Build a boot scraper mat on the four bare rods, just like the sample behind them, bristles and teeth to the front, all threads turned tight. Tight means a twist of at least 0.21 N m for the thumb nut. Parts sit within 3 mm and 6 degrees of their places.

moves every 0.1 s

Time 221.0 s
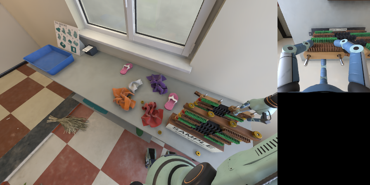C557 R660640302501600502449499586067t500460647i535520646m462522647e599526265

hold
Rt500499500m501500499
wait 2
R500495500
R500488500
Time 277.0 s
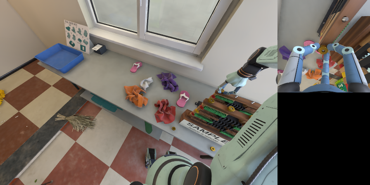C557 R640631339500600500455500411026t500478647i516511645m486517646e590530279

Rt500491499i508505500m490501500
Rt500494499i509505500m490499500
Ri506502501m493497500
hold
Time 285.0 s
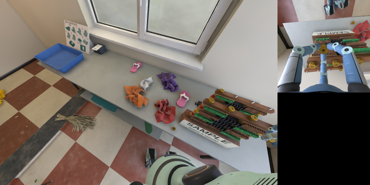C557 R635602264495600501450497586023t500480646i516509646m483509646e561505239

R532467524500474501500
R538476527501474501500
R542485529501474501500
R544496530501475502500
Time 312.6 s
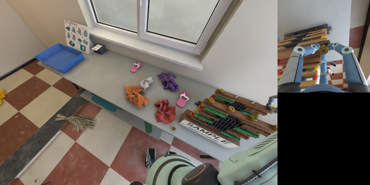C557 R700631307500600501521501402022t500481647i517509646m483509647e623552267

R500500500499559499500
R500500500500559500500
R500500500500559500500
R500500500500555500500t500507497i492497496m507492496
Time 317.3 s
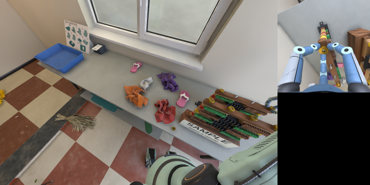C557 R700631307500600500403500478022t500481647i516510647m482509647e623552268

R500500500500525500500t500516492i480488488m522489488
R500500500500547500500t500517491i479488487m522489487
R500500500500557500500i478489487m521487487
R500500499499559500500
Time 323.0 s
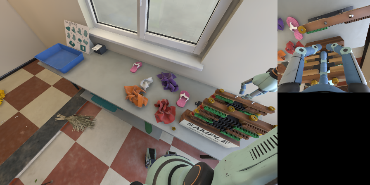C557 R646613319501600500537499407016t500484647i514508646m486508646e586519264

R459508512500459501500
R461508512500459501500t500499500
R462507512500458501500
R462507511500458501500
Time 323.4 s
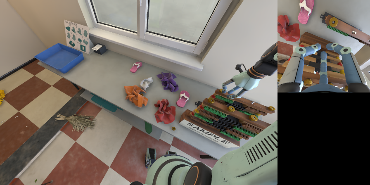C557 R628616325501600500585499448018t500483647i515508647m485508647e578516264

R463507511500458501500
R464508511500458501500
R464507511500458501500
R465507510500458501500
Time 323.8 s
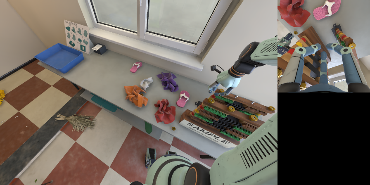C557 R612619329501600500599499510018t500483647i515508647m485508647e572515264

R465507510500458501500
R465508511500458501500
R465508510500458501500
R465508510500458501500
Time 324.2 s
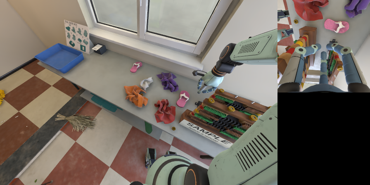C557 R597623334501600500573500568018t500483647i515508647m485508647e568514265

R466508511500458501500
R465510510500457501500
R465511510500457501500
R466511511500458501500
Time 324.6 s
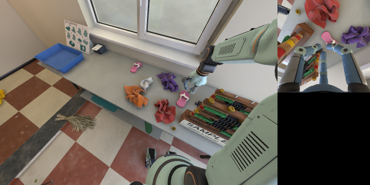C557 R581627338501600500517500599018t500483647i515508647m485508647e564515268

R465511511500458501500
R464510511500458501500
R464510511500458500500
R464511511500458500500
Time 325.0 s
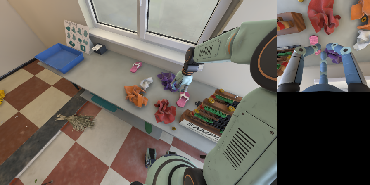C557 R567631343501600500461501592018t500483647i515508647m485508647e559518273

R464512511500458501500
R463513512500458501500
R462513512500459501500
R462515512500459501500
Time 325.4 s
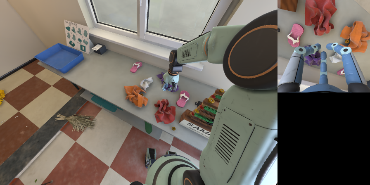C557 R548638349501600500410501544018t500483647i515508647m485508647e553521279

R462517513500459501500
R462520515500460501500
R461523516500461501500
R460525516500461500500
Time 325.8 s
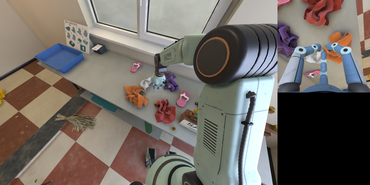C557 R531647355501600499401501484018t500483647i515508647m485508647e546529288

R459526517501462500500
R458531518501464501500
R459536517500466501500
R469540513500473501500
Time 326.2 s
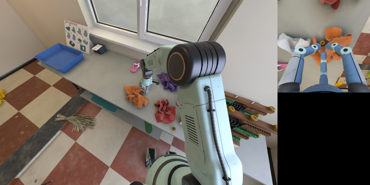C557 R513662362501600499424500436018t500483647i515508647m485508647e536542298

R481541508501481501500
R491533504501491501500
R497521501
R500510500501500500500
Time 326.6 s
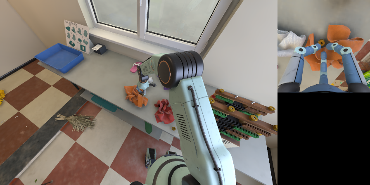C557 R509674364500600500432500427018t500483647i515508647m485508647e531552303

hold
hold
hold
R498503504
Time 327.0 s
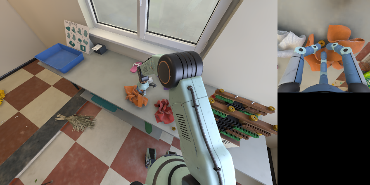C557 R509674364501600501432501426018t500483647i515508647m485508647e531553304

R495506507
R495510507
R497513505500501501500
R499515502
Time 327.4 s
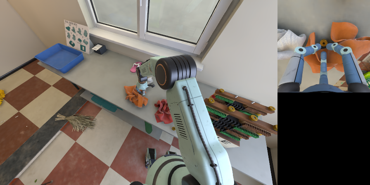C557 R508679367500600500432500427018t500483647i515508647m485508647e530557306

R500516500500500500500
R500514500
R500511500t500495500i505503500m495503500
R500506500t500491500i508505500m492505500
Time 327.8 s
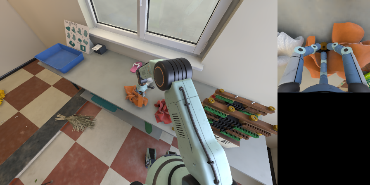C557 R508684367500600500432500427020t500482647i516509647m485508647e530562308

R500502500i507504500
hold
hold
hold
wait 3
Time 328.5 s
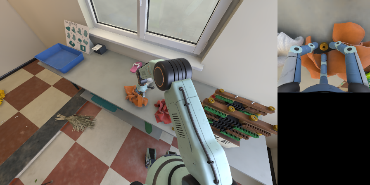C557 R508685367500600500432500427035t500474647i522513647m478513647e530562308

R500503500t500503499i497498499m503498499
R499506500t500506498i492496497m508496497
R499508500t500509497i489494495m511494495
R500508500t500508497i490495496m510494496
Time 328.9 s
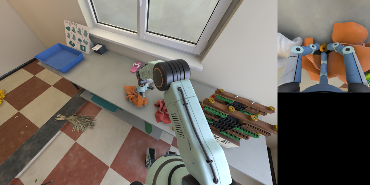C557 R507687367500600500432500427020t500481644i515509643m485509644e529564308

R500506500
R500506500t500501500i498499500m501499500
hold
hold
R501506500
Rm502499500
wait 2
R501502500
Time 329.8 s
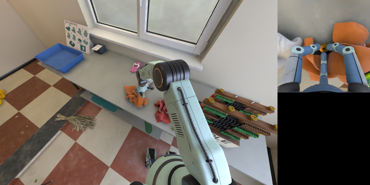C557 R507688367500600500432500427020t500481645i515509643m485509644e529564309

R501498500
R501498500t500499501i501500501m499500501
Rt500494502i505503502m494503502
Rt500491502i509505503m491505503
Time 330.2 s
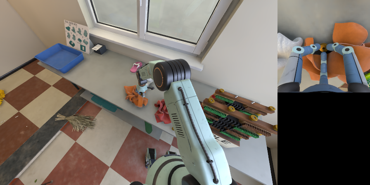C557 R508687367500600500432500427021t500480645i516509644m485509644e529563308

Rm491505502
Ri505503501
hold
Rm499501500
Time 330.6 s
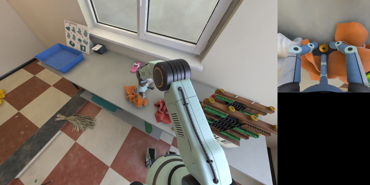C557 R508687367500600500432500427038t500473647i524513646m476514646e529563308

hold
R500503500
R500506500
R500506500
R500504499
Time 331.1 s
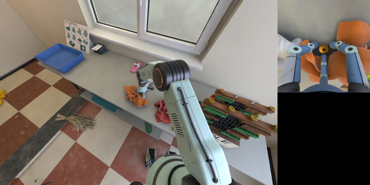C557 R508689367500600500432500427038t500473647i524514646m476514646e529565309

R500502499
hold
Rt500506500i495497500m505497500
Rt500512500i490494500m510494500
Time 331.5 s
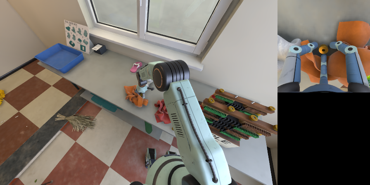C557 R508689367500600500432500427037t500474647i523513647m477513646e529565309

Ri490494500m510494500
Rt500503499i496498499m504498499
Rt500508497i490495496m510494496
Rt500512495i486492493m514492493
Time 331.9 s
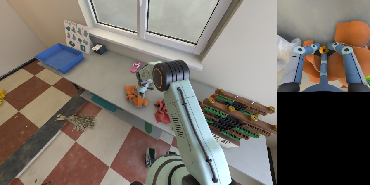C557 R508689367500600500432500427023t500481647i517510647m482510647e529565309

hold
hold
hold
hold
R500490500
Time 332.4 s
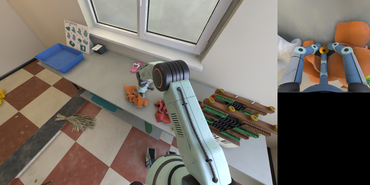C557 R508689367500600500432500427022t500482647i517510647m483510647e529565309

R500478500
R502461500
R506448499
R517444495
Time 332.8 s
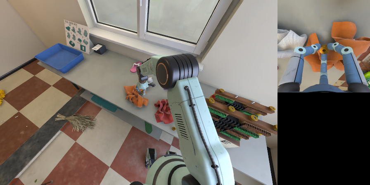C557 R508676366500600500432500427022t500482647i516510647m483510647e531554304

R528447492499502500500
R539453490500505500500
R546460488500508500500
R548462487500510500500
